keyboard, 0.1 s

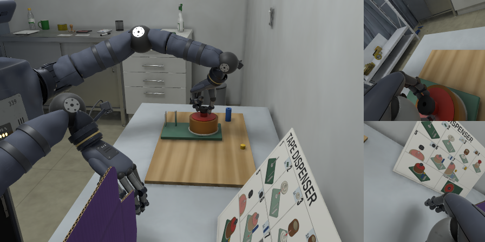R -138 438 590, 0 100 0, 90 0 -43, 96, tips 15 -12 123, 21 106 124, 4 106 125, -13 107 122, -28 104 102. L 81 441 1131, 0 100 0, 74 0 -67, 34, tips 15 -23 124, 23 -72 126, 6 -71 125, -10 -40 66, -21 -39 60. Base. Camera 556, 0 40 92, 100 1 0

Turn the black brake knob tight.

L> a1 q2 x4 thumb 0 -2 0 index 0 -3 0 middle 0 -3 0
